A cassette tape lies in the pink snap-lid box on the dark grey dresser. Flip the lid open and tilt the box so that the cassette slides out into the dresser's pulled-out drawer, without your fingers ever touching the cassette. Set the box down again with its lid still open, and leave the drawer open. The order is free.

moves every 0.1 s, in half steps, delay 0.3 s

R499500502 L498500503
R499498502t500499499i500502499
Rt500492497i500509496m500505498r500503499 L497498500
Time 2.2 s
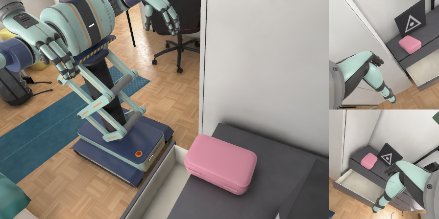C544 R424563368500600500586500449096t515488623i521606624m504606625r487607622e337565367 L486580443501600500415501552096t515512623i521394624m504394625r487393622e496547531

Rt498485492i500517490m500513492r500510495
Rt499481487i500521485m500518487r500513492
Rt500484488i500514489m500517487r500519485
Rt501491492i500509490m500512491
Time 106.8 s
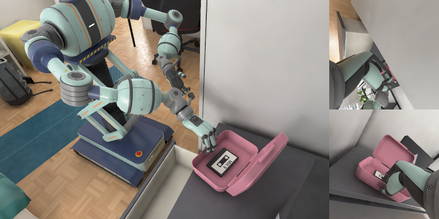C544 R525655361525593472561462431000t516537624i523549625m504551624r487551623e417592383 L508641439535450421481413546044t515483624i521424625m504424625r488423621e497619563

R495482503497500498500r501494497e516500512
R493474505494500495500m499492496e513494510
R495470506493500492500
R493466505492500491500
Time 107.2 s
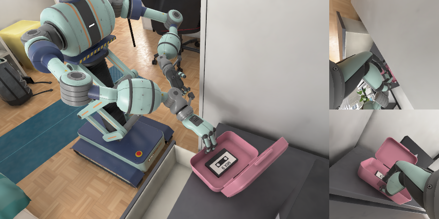C544 R525654361525592471562462431000t516538623i521550625m506550624r488549622e416592383 L508641438535450421481413546044t515483624i521424625m504424625r488423621e497619563

R493466505491502493500
R493466505491500493500
R495468506492500494500
R493476505494500495500t504536481i497474486
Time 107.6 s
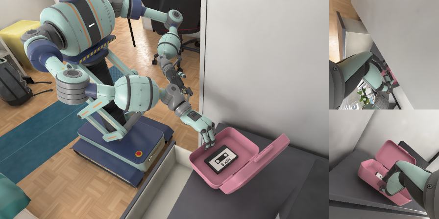C544 R525649362530590467560456433000t516538624i521550626m504549624r487548621e415589382 L508641439535450421481413546044t515483624i521424625m504424625r488423621e497619564

R495482503494500495500
R496488502
hold
hold
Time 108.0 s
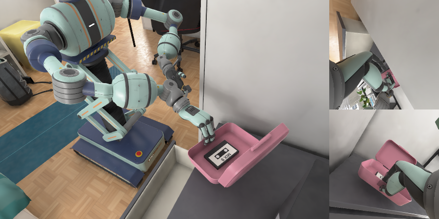C544 R524644362533587463558451435000t516538624i521550625m504549624r487548621e414587381 L508641438535450421481413546044t515483624i521424625m504424625r488423621e497619563

R493496502m501494497
R477496507498494503500
R454496512497486508500e477492481
R431494516494478511500e455482467
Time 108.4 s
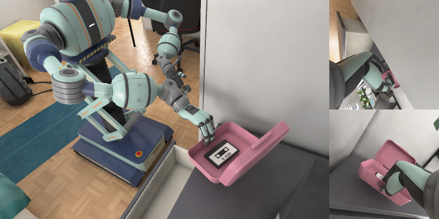C544 R524643362533587463558450435000t516538624i521550626m504549624r487548621e414587380 L508641438535450421481413546044t515483624i521424625m504424625r488423621e497619563

R414494521494474513500e440484463
R409494522495472516500e432478464
R410494520495472516500
R411496521493470518500
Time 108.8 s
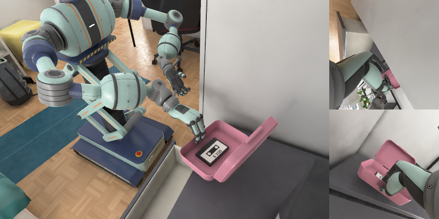C544 R514643365532588464568453444000t516538624i521550625m504550624r487549621e406584375 L508641438535450421481413546044t515483624i521424625m504424625r488423621e497619563

R411494521495470516500
R411494521495472516500e433478482
R413492520495470516500
R417492518493470518500t503535481i497473486r502493497
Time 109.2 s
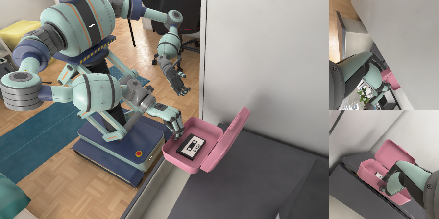C544 R495642369528590467584461462000t516538624i521550625m504550624r487549622e388578367 L508641438535450421481413546044t515483624i521424625m504424625r488423621e497619563

R421496516492472517500
R430498511486474514500
R441500504482476513500e461508497
R454502497478478511500t504537480i497476487r501492495e471518498
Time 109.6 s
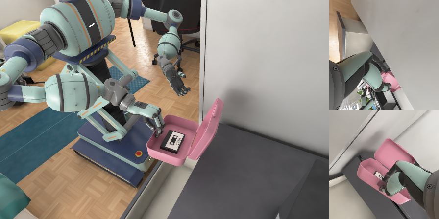C544 R477642373523592469594471482000t516537624i521549625m504550624r488549622e371574363 L508641439535450421481413546044t515483624i521424625m504424625r488423621e497619564

R466502491475480508500e481520498
R477504484472482506500
R481508482471484505500
R483508479471486505500
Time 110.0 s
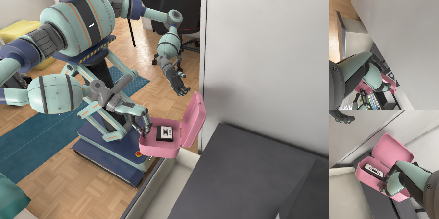C544 R466642373520589460598479503000t515536624i521548625m504550624r488550622e358575362 L508641439535450421481413546044t515483624i521424625m504424625r488423621e497619563

R483508479470486502500
R483508479470486502500e501518498
R483508479469484503500e498522499
R485506478469484503500
